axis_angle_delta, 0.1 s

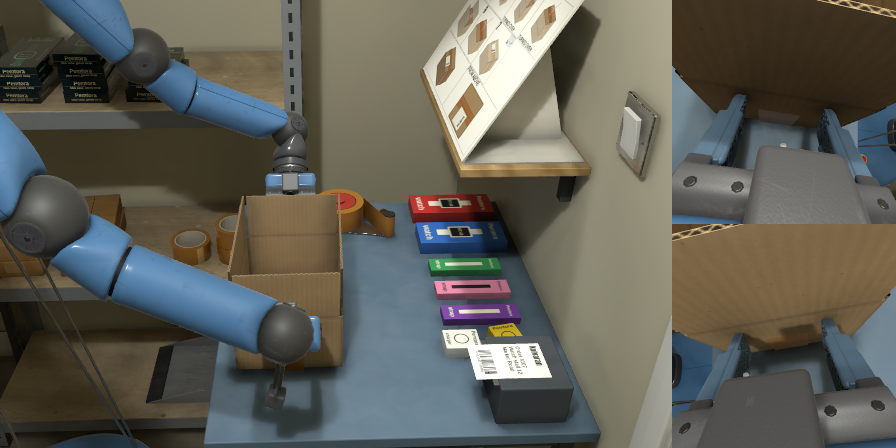R 542 -109 92, 0 75 -66, 100 0 0, 71. L 548 174 92, 0 -76 -65, -100 0 0, 71. Base. Camera 569 -975 834, 5 85 -53, 100 -5 1

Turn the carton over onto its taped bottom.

right position: 0.1 0.5 -0.4; rotation: 0.12 -0.20 -0.97 0.4; gripper: 7.0
left position: -0.3 -0.5 -0.6; rotation: 0.20 0.24 -0.95 0.5; gripper: 7.0
base: 0.0 0.0 0.0
